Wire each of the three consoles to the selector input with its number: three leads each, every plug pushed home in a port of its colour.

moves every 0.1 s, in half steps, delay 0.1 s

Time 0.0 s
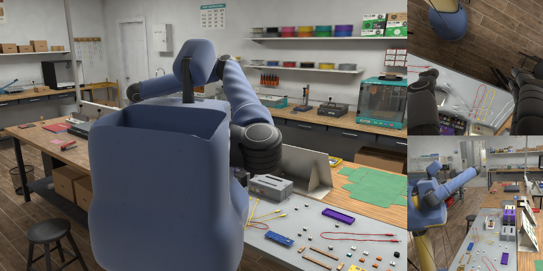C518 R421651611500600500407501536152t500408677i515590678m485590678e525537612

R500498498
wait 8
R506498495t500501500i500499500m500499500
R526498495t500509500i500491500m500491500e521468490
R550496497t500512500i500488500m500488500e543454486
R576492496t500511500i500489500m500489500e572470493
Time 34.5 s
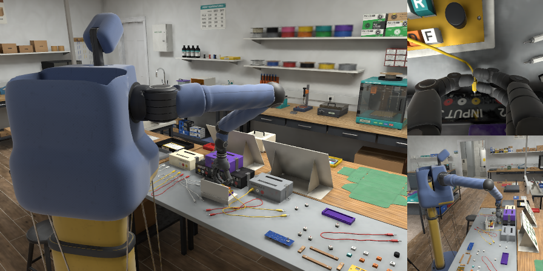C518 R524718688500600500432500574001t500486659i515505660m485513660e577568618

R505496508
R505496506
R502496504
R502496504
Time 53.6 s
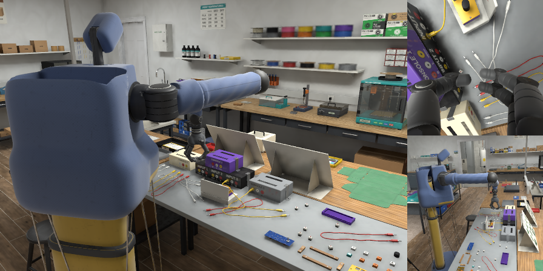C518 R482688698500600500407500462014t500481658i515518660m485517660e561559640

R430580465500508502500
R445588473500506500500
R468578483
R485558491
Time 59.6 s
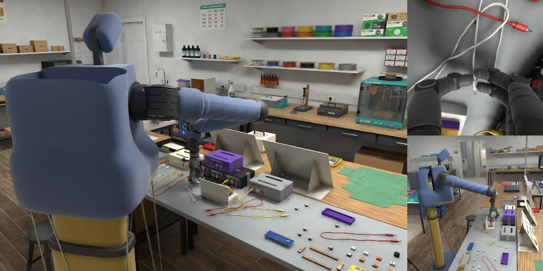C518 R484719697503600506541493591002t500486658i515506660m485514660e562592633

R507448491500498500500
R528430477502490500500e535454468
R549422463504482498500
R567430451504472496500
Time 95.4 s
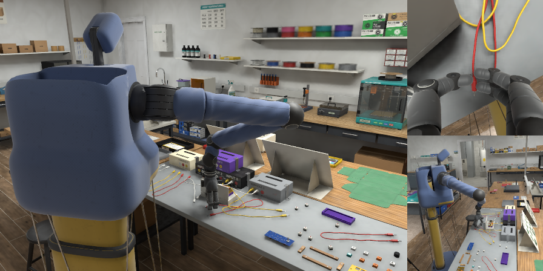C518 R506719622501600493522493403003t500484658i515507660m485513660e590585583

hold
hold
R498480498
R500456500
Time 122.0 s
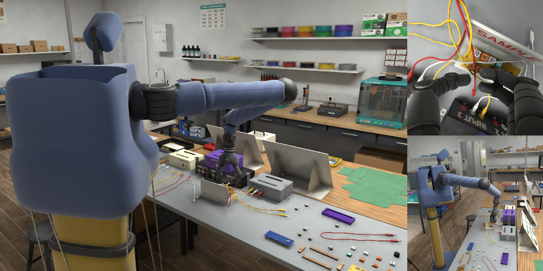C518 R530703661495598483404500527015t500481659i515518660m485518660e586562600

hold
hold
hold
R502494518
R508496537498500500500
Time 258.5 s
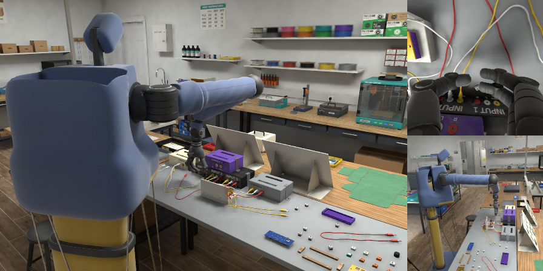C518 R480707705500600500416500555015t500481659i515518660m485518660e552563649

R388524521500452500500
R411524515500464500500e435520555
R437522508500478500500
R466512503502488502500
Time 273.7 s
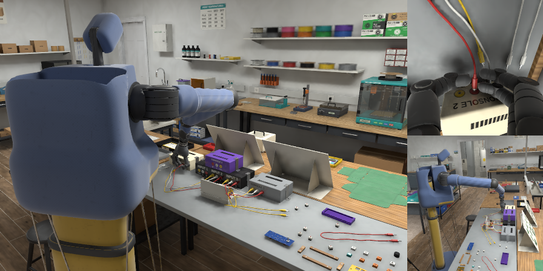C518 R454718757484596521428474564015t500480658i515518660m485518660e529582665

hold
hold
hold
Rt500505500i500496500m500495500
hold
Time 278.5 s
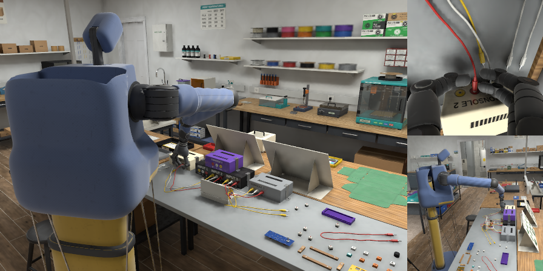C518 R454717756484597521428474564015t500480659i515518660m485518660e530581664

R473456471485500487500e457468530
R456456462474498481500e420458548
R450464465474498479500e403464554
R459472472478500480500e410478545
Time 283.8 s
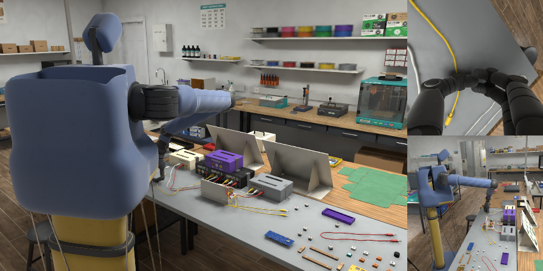C518 R414720708469595503405469508000t500495656i515503658m485503658e526583666

R496470496
R498484500t500501500i500500501m500500499
Rt500499501i500502501m500502501
Rt500499501m500502501
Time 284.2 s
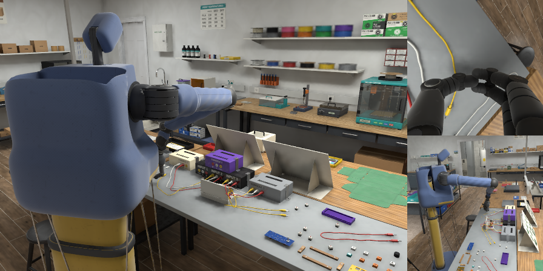C518 R413715708469595503405469508000t500494657i515504659m485504659e527581666

R498498498m500501500
Rt500498500i500501500m500501500
Rt500498501i500502500m500502500
R500498498m500501500
Ri500501500
R500498498t500501500
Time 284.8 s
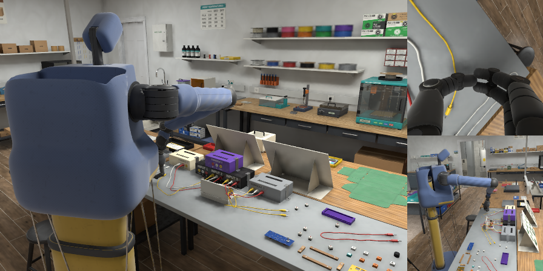C518 R414715708469595503405469508000t500492658i515507660m485507660e527581666

Rt500507496i500494497m500494497
Rt500513492i500489494m500489494
R498494498500502498500t500513491i500488493m500488493
R502484504499510492500t500505495i500496496m500496496
R509476511498520482500t500492500i500507500m500508500
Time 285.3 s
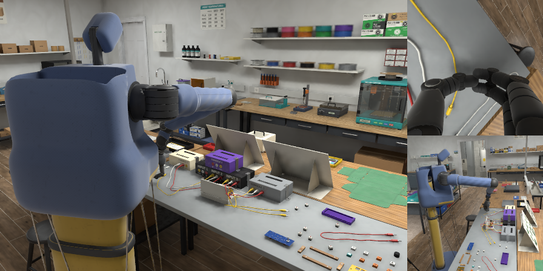C518 R414715708470595503405470510000t500495656i515504658m485504658e526580667

R514478517493536471500t500484503i500514502m500515502e436468539
R514490519490546463500i500514503
R512500521491540467500
R509508513492528477500
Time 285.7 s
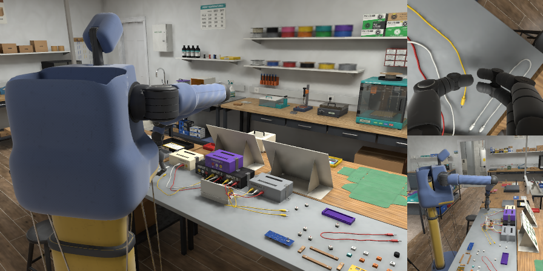C518 R418712712492600503407491536013t500481658i515517660m485517660e512575674

R507506505495514486500i500501500m500501500
Rt500501500
Rt500501500m500499500
Ri500499500
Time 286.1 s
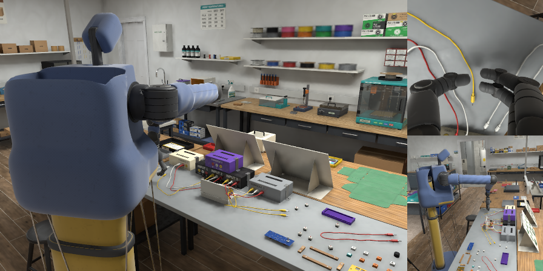C518 R420713714500600500411500545016t500480659i515519660m485519660e508575676

hold
hold
R496500500
hold
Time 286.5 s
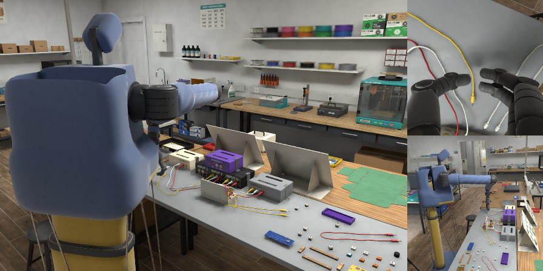C518 R420713714500600500411500545015t500480659i515518660m485518660e507575676

hold
R500498500
R508506517
R518516536
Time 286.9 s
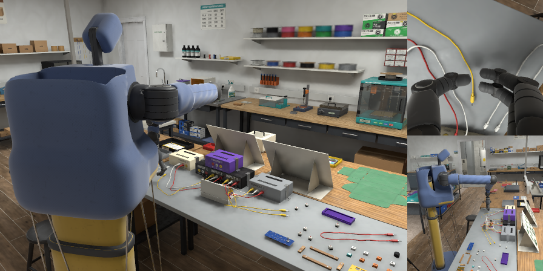C518 R420714715500600500411500545015t500480659i515518660m485518660e507576676

R525522550500502500500e494514501
R530524557e490512503
R527526552e488516503
R522528540
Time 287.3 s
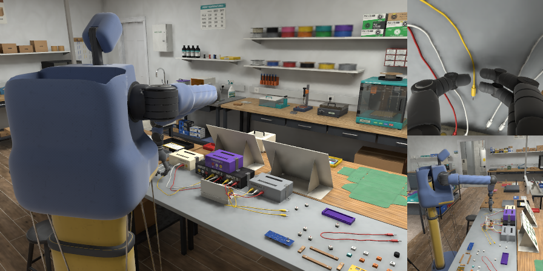C518 R426719726500600500411500546015t500480659i515518660m485518660e505578677

R512526523
R503524506
R498512498
hold
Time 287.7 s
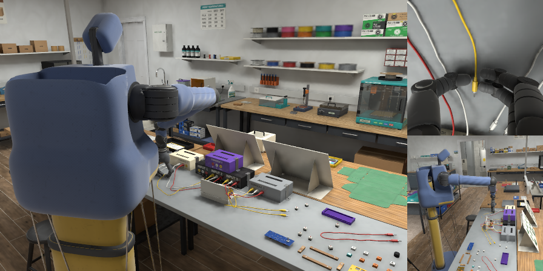C518 R429725731500600500411500546014t500481658i515518660m485518660e504581677

hold
R500502500
Rt500503500i500496500m500496500
R500500500t500504500i500495500m500495500
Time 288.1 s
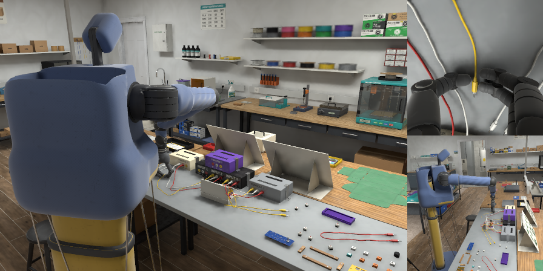C518 R429725731500600500411500546014t500481658i515517660m485518660e504582677

hold
Rt500504500i500496500m500495500
R498500498t500498501i500496501m500500501
Ri500496500m500501500
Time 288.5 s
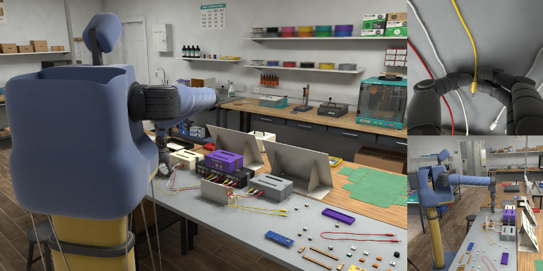C518 R429725731500600500411500546005t500485658i515512660m485513660e504581677

Ri500495500
Ri500495500
hold
Ri500496501
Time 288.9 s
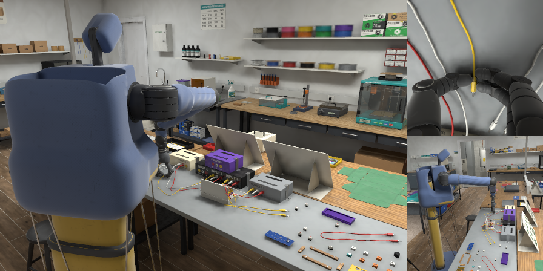C518 R429725731500600500411500546005t500483658i515507660m485514660e504581677

Rt500501500i500501500
Rt500503499i500499499m500498499
Rt500504499m500497499
R498494496
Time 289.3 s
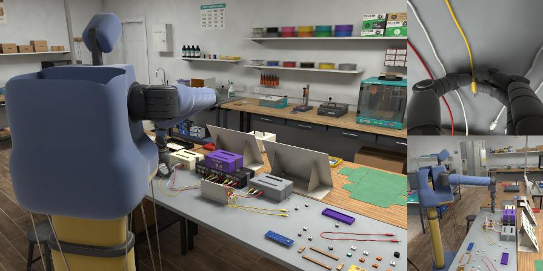C518 R429725731500600500411500546004t500484658i515506659m485514659e504582677

R498488496
R498482498
R498478498t500501500i500499500m500498500
R498478498
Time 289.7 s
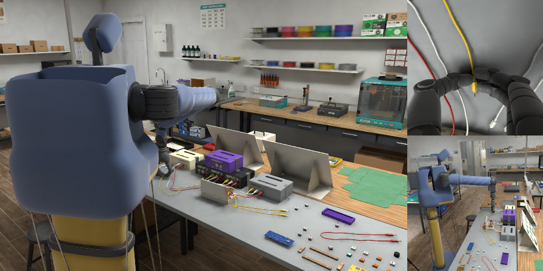C518 R429722731500600500411500546002t500485658i515506659m485514660e505580677

R498480498
R498486498t500502499
hold
hold
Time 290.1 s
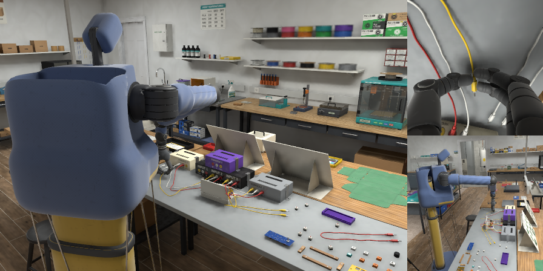C518 R429719731500600500411500546003t500485658i515506660m485514661e506578677

R506474501500504502500e512486497
R517454508503508506500e531470491
R542454520512518515500e575470470
R563466526517528524500e617494444
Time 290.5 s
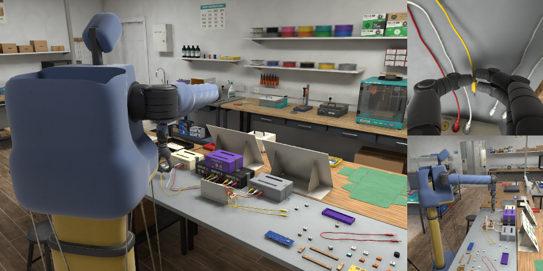C518 R432713733496600502413496550003t500485658i515506660m485514661e514573673

R580482536521532530500e633520426
R589510545525534532500t500502499i500498499m500497498e630546415
R581530544523530526500
R556538535514518515500t500503499
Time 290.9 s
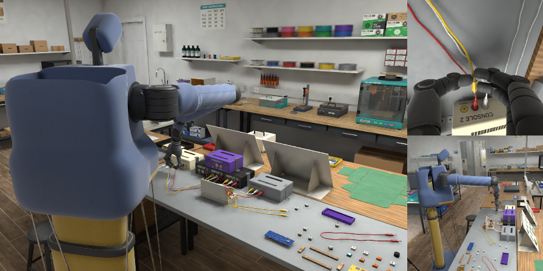C518 R449713742479596521431470566002t500485658i515506660m485514660e540579658

R526534521507508505500i500498499
R507516509m500497499
Rt500502499
Rm500498499
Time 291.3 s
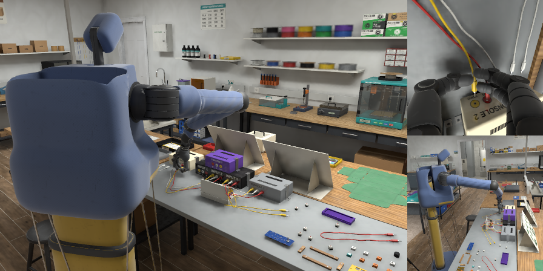C518 R454718746476594526436465569002t500485658i515506660m485514660e542584656

R502498498502500500500
hold
Ri500499500
R496496500
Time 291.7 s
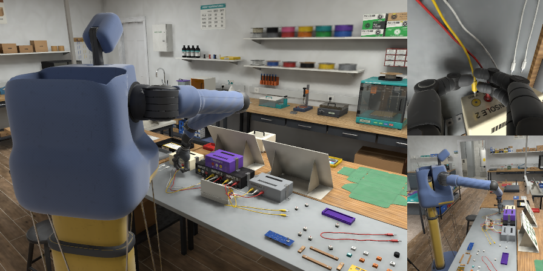C518 R455718746476593527436464568002t500485658i515506660m485514660e542584655

R501496506498500502500
R505494512496500504500
R507494511496500504500
R507496509
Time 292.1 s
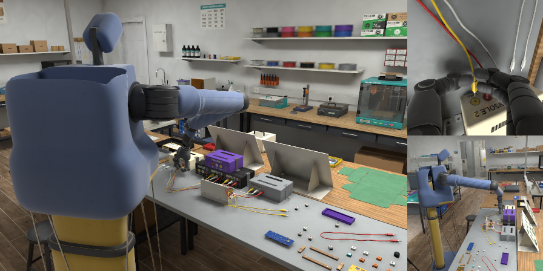C518 R456718748474593525437464569002t500485658i515506660m485514660e542584655

R505498508
R503496506
R503496506
R504496504
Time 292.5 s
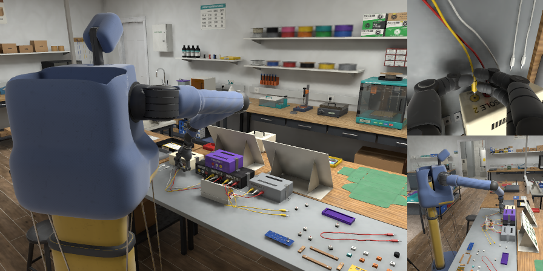C518 R457718750473593524437464569002t500485658i515506660m485514660e542584656

R502498502
hold
hold
hold
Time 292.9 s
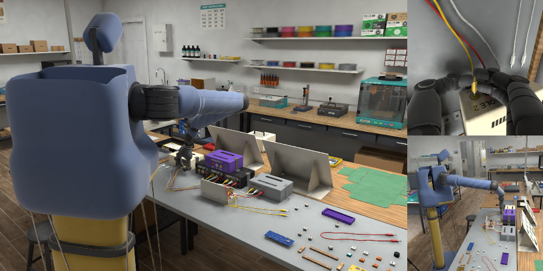C518 R458718751473593524437464569002t500485658i515506660m485514660e542584655

R500496498t500505498i500496498m500495498
R502494500t500509495i500492496m500491496e496492504
Rt500514492i500488493m500487493e496492504
R502496504t500516490i500487492m500485492
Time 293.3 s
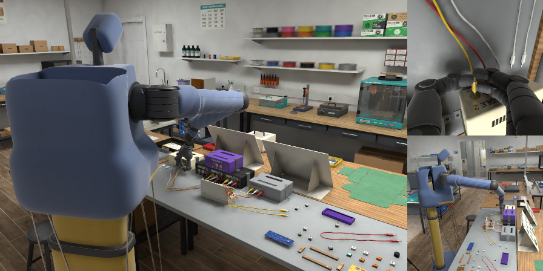C518 R458718751473593525437464569000t500486658i515504659m485513660e542583656

R507498505m500485492
R509498509t500516490
R509498509i500488492
R511498511i500487492
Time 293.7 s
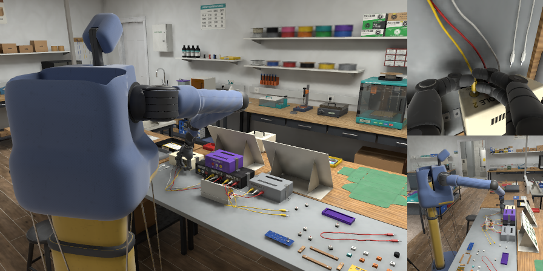C518 R459718752473593524437464569000t500487658i515503659m485512660e541583656

Rt500517489
Rm500485492
R504498504
R500496498
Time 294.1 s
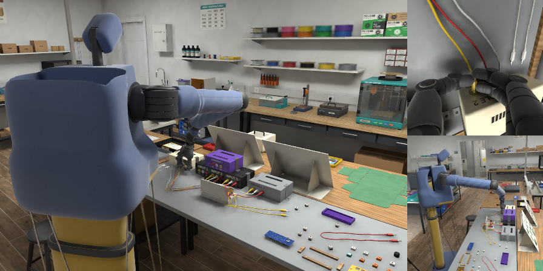C518 R460718753473593525437464569000t500487658i515503660m485512660e541583656

R500496496
R498498496
R498498496
hold
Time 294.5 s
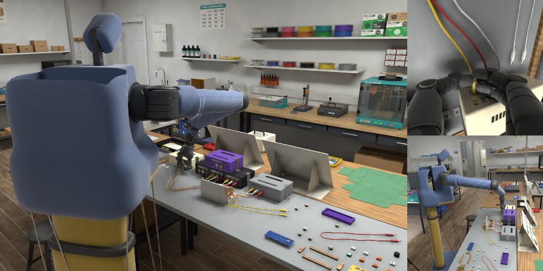C518 R460718752474593525437464569000t500487658i515503660m485512660e541583656

Rt500515490i500488492m500486492
Rt500517489i500487492m500484492
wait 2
R497498494
R497496494m500484491
hold
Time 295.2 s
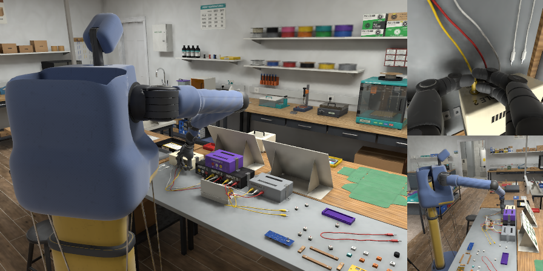C518 R460717752474593525437464569000t500487659i515503660m485512661e542583656

hold
hold
Rt500512491i500493494m500489493
Rt500502497i500505498m500498497
Rt500494500i500514500m500505499
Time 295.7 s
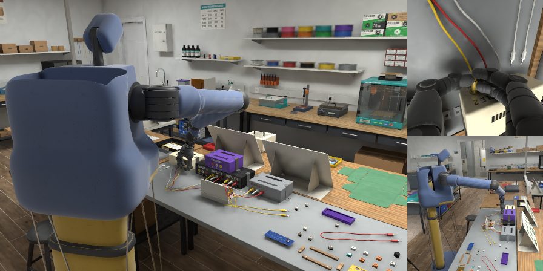C518 R460717752474593525437464569000t500487659i515504659m485513661e542583656

Rt500493501i500515501m500505500
Rt500493501i500512501m500505500
Rt500497500i500505500m500502500
Ri500501500
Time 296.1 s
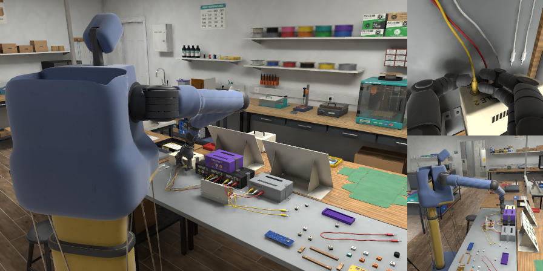C518 R460717752473593525437464569016t500480659i515519660m485518660e542583656

R498496498t500501500i500499500
R497482490498500498500
R492466481495500492500
R471458471482500480500
R452456463469500467500
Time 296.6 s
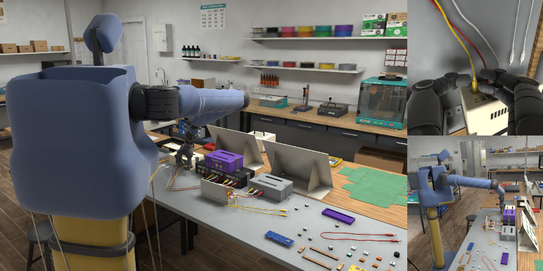C518 R459713749477595521436469570014t500481659i515518660m485518660e538578659

R446460467468500465500e379466580
R457470474473502471500
R478484484482502482500
R493492493
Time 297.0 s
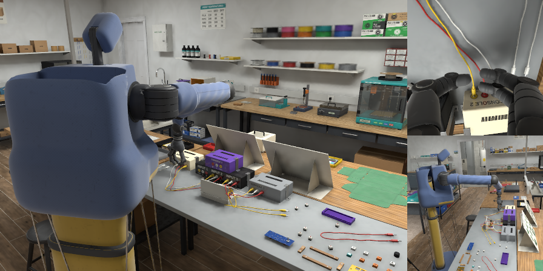C518 R450706742498600502433497574014t500481659i515518660m485518660e520572671

hold
hold
hold
hold
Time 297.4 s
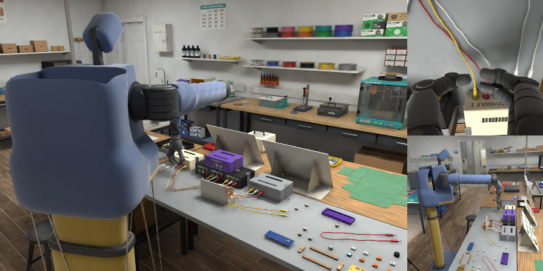C518 R451706742500600500433500574014t500481659i515518660m485518660e518571672

R494496501
R496496500
hold
R498498498
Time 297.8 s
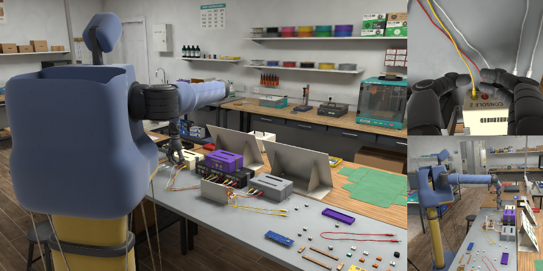C518 R450706742500600500433500574014t500481659i515518660m485518660e518571672

hold
hold
R513482487
R533468469
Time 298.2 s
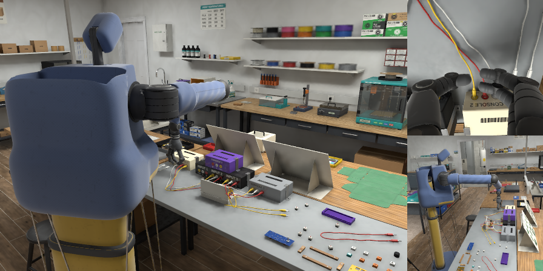C518 R451705741500600500433500574014t500481659i515518660m485518660e519571671

R561466448500502500500
R582472431500506500500e587480449
R591476425500508500500e592480440
R591482423498508500500e590486435
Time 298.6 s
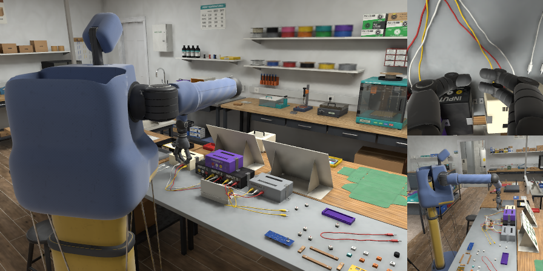C518 R468699728500600501436499577014t500481659i515518660m485518660e539565660

R589486425498510500500
R589486425498510500500
R591488423498510500500e583492421
R593490422498510498500e577488422
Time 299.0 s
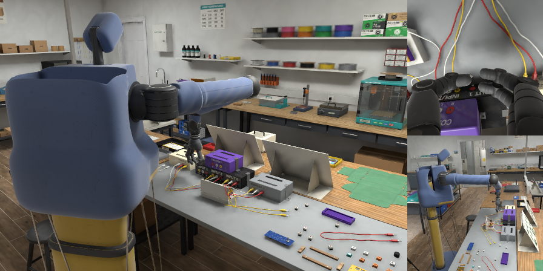C518 R488697711500600501442499581014t500481659i515518660m485518660e558563643

R591490423498510498500e574494416
R591492423498510500500e573496408
R591492425500510500500e567496405
R591492425500510498500e563494403
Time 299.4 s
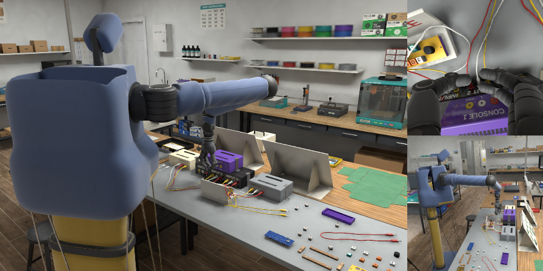C518 R509695695500600501448499585014t500481659i515518660m485518660e574561622

R590496421498510498500e556502402
R591494423498512500500e554500396
R593494422498512500500
R591494423500510500500
